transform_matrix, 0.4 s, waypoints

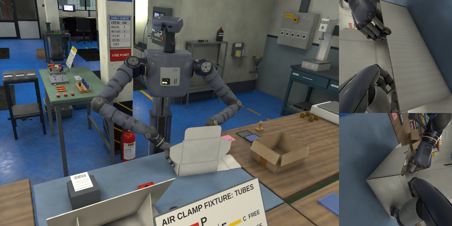R 511 -31 34, 54 15 -83, -14 99 9, 7, tips 15 41 121, 20 63 125, 4 63 124, -12 62 121, -28 62 109. L 513 174 40, 59 31 -74, -46 89 0, 0, tips 16 -38 105, 19 -52 108, 7 -45 62, -10 -43 56, -22 -41 51. Base. Camera 1613 -344 851, -89 21 -41, 20 98 6
right matrix: -0.833 -0.137 0.536 0.511 -0.067 0.987 0.148 -0.031 -0.550 0.087 -0.831 0.034; gripper: 0.007; thumb: 0.015 0.041 0.121; index: 0.020 0.063 0.125; middle: 0.004 0.063 0.124; ring: -0.012 0.062 0.121; little: -0.028 0.062 0.109
left matrix: -0.661 -0.461 0.592 0.513 -0.341 0.888 0.310 0.174 -0.668 0.003 -0.744 0.040; gripper: 0.000; thumb: 0.016 -0.038 0.105; index: 0.019 -0.052 0.108; middle: 0.007 -0.045 0.062; ring: -0.010 -0.043 0.056; little: -0.022 -0.041 0.051
base: 0.000 0.000 0.000

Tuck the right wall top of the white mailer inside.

right matrix: -0.832 -0.133 0.539 0.512 -0.062 0.987 0.149 -0.031 -0.552 0.090 -0.829 0.038; gripper: 0.000; thumb: 0.020 0.064 0.110; index: 0.020 0.046 0.119; middle: 0.004 0.056 0.121; ring: -0.012 0.057 0.119; little: -0.028 0.061 0.108
left matrix: -0.664 -0.463 0.587 0.513 -0.339 0.886 0.315 0.175 -0.666 0.009 -0.746 0.037; thumb: 0.020 -0.055 0.094; index: 0.023 -0.035 0.095; middle: 0.007 -0.045 0.063; little: -0.021 -0.041 0.051
